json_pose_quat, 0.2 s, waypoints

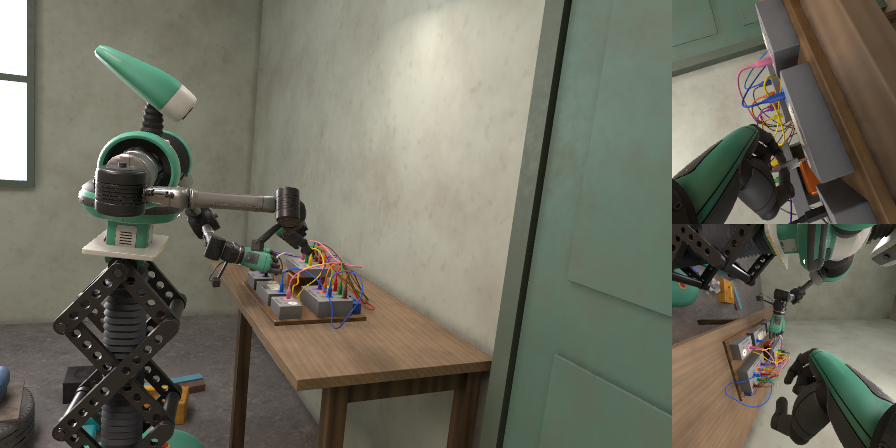R 437 -347 260, 61 40 -68, -46 88 11, 10, tips 17 30 106, 17 65 108, 6 43 74, -10 40 66, -21 39 60. L 411 95 90, 60 70 -38, -78 63 -6, 0, tips 17 -36 106, 19 -56 108, 6 -46 62, -10 -43 56, -22 -42 51. Base. Camera 263 -1630 545, 19 97 -16, 98 -18 9
{"right": {"position": [0.437, -0.347, 0.260], "rotation": [0.374, -0.196, 0.895, 0.144], "gripper": 0.010, "thumb": [0.017, 0.030, 0.106], "index": [0.017, 0.065, 0.108], "middle": [0.006, 0.043, 0.074], "ring": [-0.010, 0.040, 0.066], "little": [-0.021, 0.039, 0.060]}, "left": {"position": [0.411, 0.095, 0.090], "rotation": [0.511, -0.374, 0.744, 0.216], "gripper": 0.000, "thumb": [0.017, -0.036, 0.106], "index": [0.019, -0.056, 0.108], "middle": [0.006, -0.046, 0.062], "ring": [-0.010, -0.043, 0.056], "little": [-0.022, -0.042, 0.051]}, "base": [0.000, 0.000, 0.000]}

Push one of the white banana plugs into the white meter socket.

{"right": {"thumb": [0.017, 0.029, 0.106], "index": [0.017, 0.065, 0.107], "middle": [0.006, 0.044, 0.074], "ring": [-0.010, 0.041, 0.065], "little": [-0.021, 0.039, 0.059]}, "left": {"position": [0.410, 0.094, 0.089], "rotation": [0.511, -0.374, 0.743, 0.215], "thumb": [0.022, -0.060, 0.090], "index": [0.024, -0.035, 0.092], "middle": [0.006, -0.046, 0.063], "ring": [-0.010, -0.044, 0.055]}}
